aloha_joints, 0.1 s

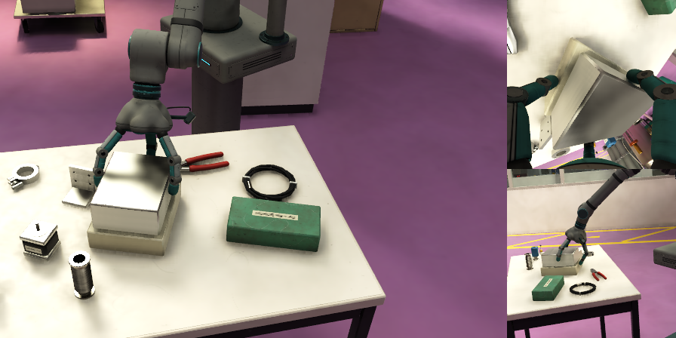R joints -46 24 24 83 -1 23 2, 560 460 85, 31 32 -89, 63 63 45, 147, tips 0 -77 180, 77 35 180, -80 38 180. Camera 1053 1355 935, -53 -57 -62, -77 64 7
[-0.804, 0.419, 0.413, 1.450, -0.014, 0.395, 0.029, 0.80, 0.000, -0.077, 0.180, 0.077, 0.035, 0.180, -0.080, 0.038, 0.180]

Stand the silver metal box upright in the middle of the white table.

[-0.805, 0.400, 0.421, 1.472, -0.026, 0.372, 0.039, 0.88, 0.000, -0.092, 0.179, 0.086, 0.042, 0.180, -0.088, 0.045, 0.180]
